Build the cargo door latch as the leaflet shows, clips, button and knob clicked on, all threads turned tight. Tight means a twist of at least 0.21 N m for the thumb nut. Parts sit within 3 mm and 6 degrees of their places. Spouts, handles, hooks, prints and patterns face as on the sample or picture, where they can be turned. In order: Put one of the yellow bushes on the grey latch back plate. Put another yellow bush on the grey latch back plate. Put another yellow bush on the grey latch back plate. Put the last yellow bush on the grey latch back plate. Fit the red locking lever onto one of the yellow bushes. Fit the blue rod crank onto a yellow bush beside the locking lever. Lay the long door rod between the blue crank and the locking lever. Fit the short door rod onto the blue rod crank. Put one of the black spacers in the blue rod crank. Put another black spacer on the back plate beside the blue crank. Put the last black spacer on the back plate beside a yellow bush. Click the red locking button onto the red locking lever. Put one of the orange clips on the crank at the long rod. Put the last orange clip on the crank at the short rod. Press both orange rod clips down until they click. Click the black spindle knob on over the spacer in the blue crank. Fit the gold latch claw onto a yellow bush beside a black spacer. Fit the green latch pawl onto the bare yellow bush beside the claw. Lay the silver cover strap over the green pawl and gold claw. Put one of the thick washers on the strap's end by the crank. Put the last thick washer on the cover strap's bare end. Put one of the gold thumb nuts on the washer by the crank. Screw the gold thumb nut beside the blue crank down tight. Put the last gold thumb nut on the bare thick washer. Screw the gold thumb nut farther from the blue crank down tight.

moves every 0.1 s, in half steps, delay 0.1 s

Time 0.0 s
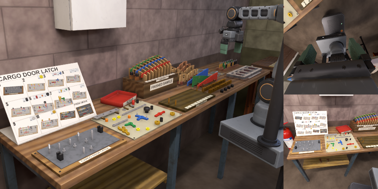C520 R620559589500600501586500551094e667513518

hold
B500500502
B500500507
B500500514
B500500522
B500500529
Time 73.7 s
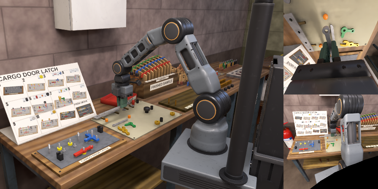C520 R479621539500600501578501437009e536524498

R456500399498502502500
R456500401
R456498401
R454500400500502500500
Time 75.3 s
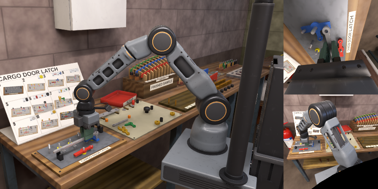C520 R451630478500600501577501436009e520531477

hold
R500502502
R500508502500500498500
R500512502
R500516500
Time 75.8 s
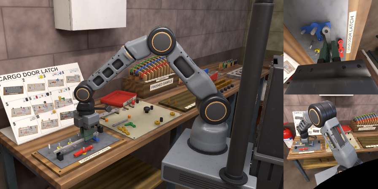C520 R451631478500600501577500436009e519532477

R500518500
R500520500
R500514500
R502508500
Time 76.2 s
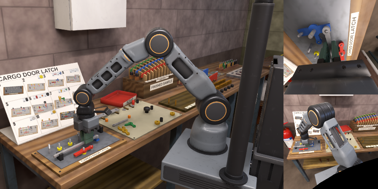C520 R451635478501600501577500436009e518533477

R502504500
hold
R500502500502500498500
hold
R500502500502500498510
R500502500502500498505
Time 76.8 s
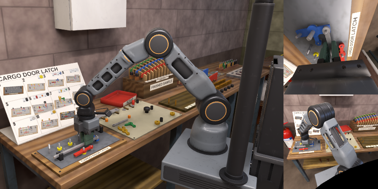C520 R451635478499600500577501436009e518533477

hold
hold
hold
hold
R500498502
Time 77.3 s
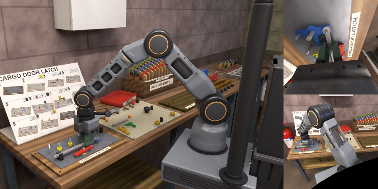C520 R451636478500600501577501436014e517533477

R500490502
R500480502
R503468505
R506460511500500500508
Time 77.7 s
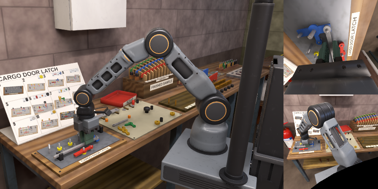C520 R451633478500600501577501436014e519532477

R512462530
R521470550
R530478571
R538486586
